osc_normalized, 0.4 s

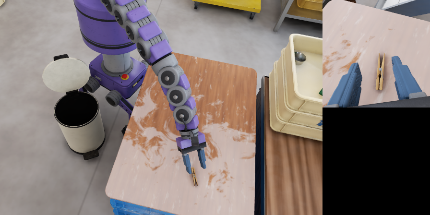R 745 -437 682, 57 -42 -70, -59 -81 0, 48. Base. Camera 805 -867 1607, -28 51 -81, 83 55 6

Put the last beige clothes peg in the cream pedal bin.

[0.030, -0.021, -0.221, 0.007, 0.003, -0.012, 0.28, -0.001, 0.000, -0.001]
